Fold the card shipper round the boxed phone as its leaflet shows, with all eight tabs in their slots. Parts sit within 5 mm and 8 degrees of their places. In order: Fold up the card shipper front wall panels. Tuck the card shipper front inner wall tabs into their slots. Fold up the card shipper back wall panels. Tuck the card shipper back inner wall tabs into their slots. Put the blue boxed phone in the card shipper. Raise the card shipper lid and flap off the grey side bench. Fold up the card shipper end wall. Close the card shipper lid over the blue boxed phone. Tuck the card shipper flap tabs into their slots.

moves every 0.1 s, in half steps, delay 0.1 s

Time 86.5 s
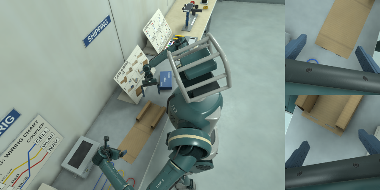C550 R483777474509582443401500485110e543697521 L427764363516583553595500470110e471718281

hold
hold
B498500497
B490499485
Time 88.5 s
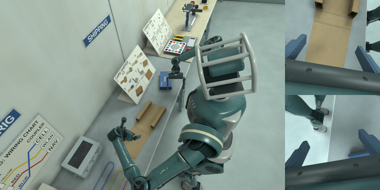C550 R529777489494582443400500510110e600697514 L449764390529583547585501447110e472718300

R460500609
R462500608
R463498606
R465498598
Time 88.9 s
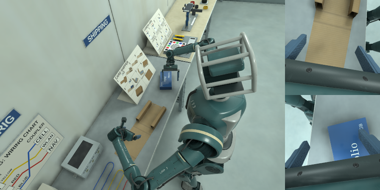C550 R521777512494582442400500509110e589701515 L449764390529583547585501447110e472718300

R471500581
R480500559
R486500540
R492500520
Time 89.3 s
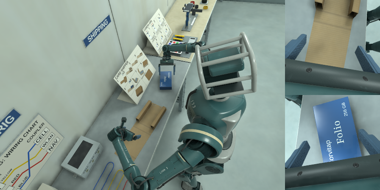C550 R516777528494582442400500509110e574705515 L449764390529583547585501447110e472718300

hold
hold
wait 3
R499500502
hold
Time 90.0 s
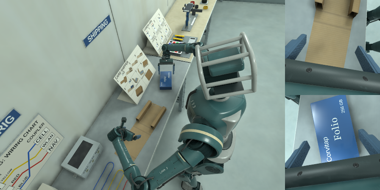C550 R515777529494582443400500509110e571706514 L449764390529583547585501447110e472718300

hold
hold
R493524477500498500500e496502501
R488546459
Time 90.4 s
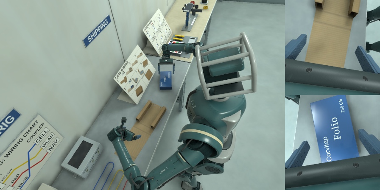C550 R515777529494582443400500509110e571706514 L449764390529583547585501447110e472718300

R488550457
R495542469
R498538474
R499536477
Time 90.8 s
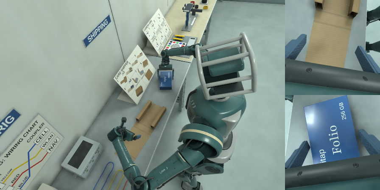C550 R513787521495582443400500509110e571709514 L449764390529583547585501447110e472718300

R498522485
hold
hold
R500500500500500500473
hold
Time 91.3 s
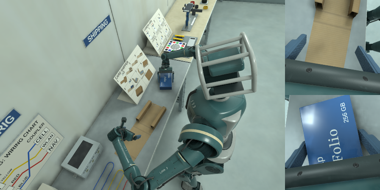C550 R513791518495582443400500509110e571711513 L449764390529583547585501447110e472718300

hold
hold
hold
hold
R500482500
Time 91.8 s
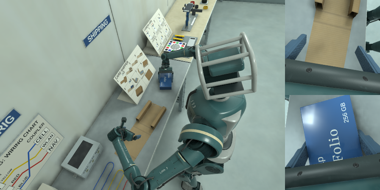C550 R513791518495582443400500509099e571711513 L449764390529583547585501447110e472718300

R500462500
R498436499500500500500
R495424490
R481438461500506500500e524466510
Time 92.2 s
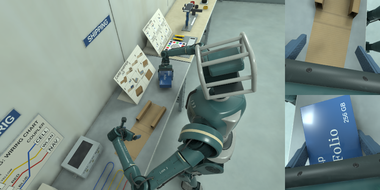C550 R512780518495582443400500509099e575706515 L449764390529583547585501447110e472718300

R467462429500510500500
R459482408498512499500
R457490403499514502500
R457498401500514500500
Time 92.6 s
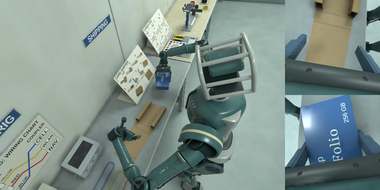C550 R506775503491582443401500516099e578703515 L449764390529583547585501447110e472718300

R455498400500514500500e484500499
R454498398498512499500e473500498
R455496400499514502500e471502497
R455496400499514502500e464506495
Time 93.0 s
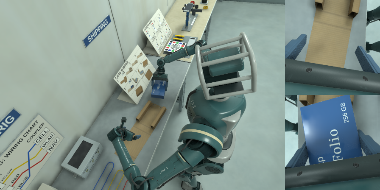C550 R496775479485582445404500527099e574703515 L449764390529583547585501447110e472718300

R455496402499514502500e458504493
R455496400500514500500
R457498401500514500500
R455496400500514500500
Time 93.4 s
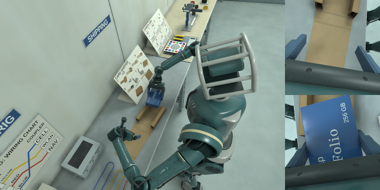C550 R488775461480582446407500536099e567704514 L449764390529583547585501447110e472718300

R457496403500514500500
R455496400500514500500e427502473
R459496403499512502500e426498469
R462496413499512502500
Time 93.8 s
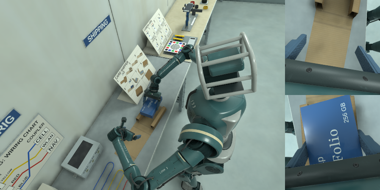C550 R478774440475582449411500545099e553706509 L449764390529583547585501447110e472718300

R467496429500510500500
R476498449500508500500
R484496464500506500500
R493498483
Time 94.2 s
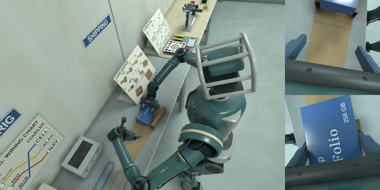C550 R472774427471582451414500550099e541706503 L449764390529583547585501447110e472718300

R497496495
hold
R502498501
R499498496
R484500470499500497500
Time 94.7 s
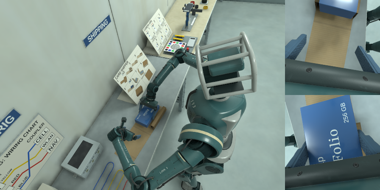C550 R472774425471582451414500551099e540707502 L449764390529583547585501447110e472718300

R468500440495500494500e446504458
R459500424494500492500
R460498427496500492500
R476504455496500492500
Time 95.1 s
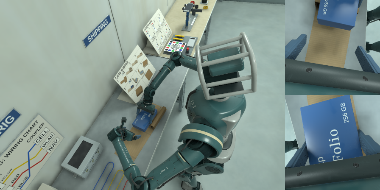C550 R465775413475582448414506551099e528709492 L449764390529583547585501447110e472718300

R492512485496500492500
R499518504
R499518504
R495512503
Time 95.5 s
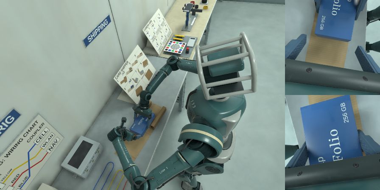C550 R463777409478582446415510551099e526711489 L449764390529583547585501447110e472718300

R492508504501500503500 L500502500500500500497
R495514503505500510500 L500514500
R502526501509500513500 L500528500500500500497
R504534499507500511500 L501536498
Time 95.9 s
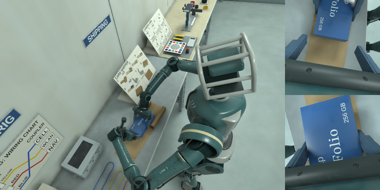C550 R462780410475582448414507551099e526712489 L449765390529583547585501447107e472718300

R504536499504500508500 L501536498501500498500
R502530501e501510496 L499536497
R502522501e497506495 L500536500502500501495
R500512500 L501536498
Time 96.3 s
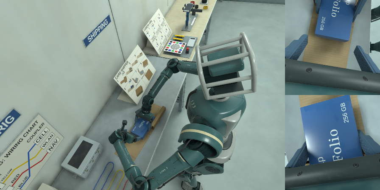C550 R462788409471582450414500551099e527715488 L449772390530583548585500447104e473721300

R503508499500500500511 L501534498500498500497
R500502500500500500500 L500534500501498498500
R501494503 L500536500501500498497
R505458510 L498536499
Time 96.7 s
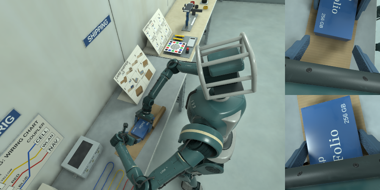C550 R462789409470582450414500551110e526716487 L449780389529582548585500448096e474724301

R512420521 L499536497500500500497
R531426549 L501536498
R548458576e560464565 L500532500
R556488595e577476568 L500520500
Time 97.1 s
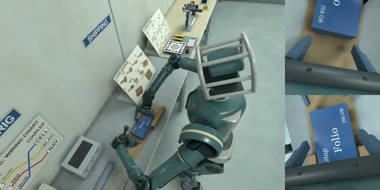C550 R465777414470582451414500551110e530709494 L449787389530582549585500447090e475727303

R558500597e584484561
R562504599
R560504598
R558508597
